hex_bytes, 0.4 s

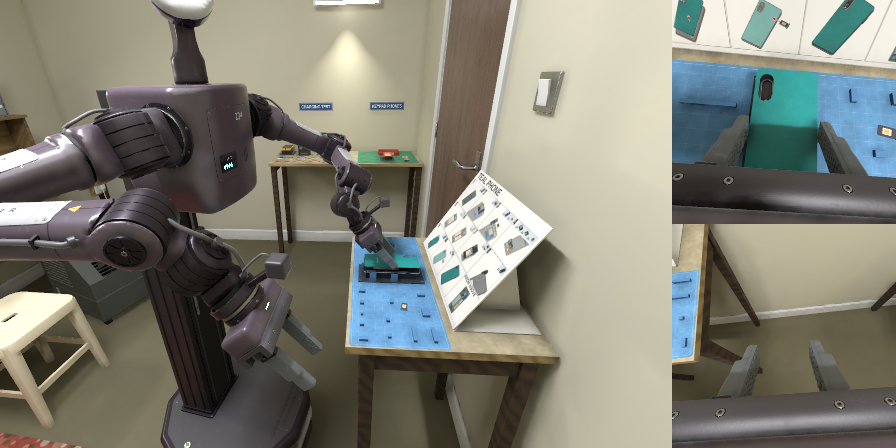R -44 368 331, 64 77 -6, -10 0 -99, 50. L 153 475 797, 65 76 -5, -8 0 -100, 70. Base. Camera 535, -1 42 91, 100 2 0

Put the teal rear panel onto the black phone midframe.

8008008008008008008B17B17FE85980381880339B800800800
